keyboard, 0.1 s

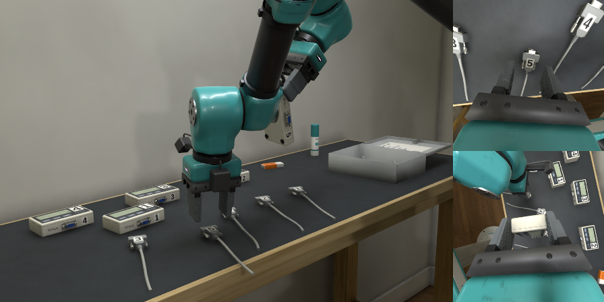R 95 104 1043, -60 70 -39, -62 -10 78, 59. L -38 313 934, -7 99 15, 91 0 41, 49. Camera 369, -1 21 98, 100 2 0

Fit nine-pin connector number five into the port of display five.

R> a1 s1 x10
